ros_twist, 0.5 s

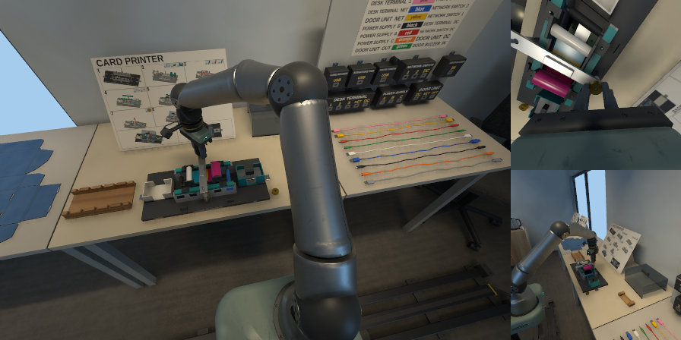R 578 219 111, 0 0 -100, 80 60 0, 23. Base. Head -11 50. Camera 7 135 671, 62 -13 -77, -20 -98 0

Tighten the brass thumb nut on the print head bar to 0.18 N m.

twist: {linear: {x: 0.000, y: 0.000, z: 0.000}, angular: {x: 0.01, y: 0.00, z: -2.07}}
gripper: {position: 0.000}
cmd_vel: {linear: {x: 0.000, y: 0.000}, angular: {z: 0.000}}
head: {pan: 0.00, tilt: 0.00}
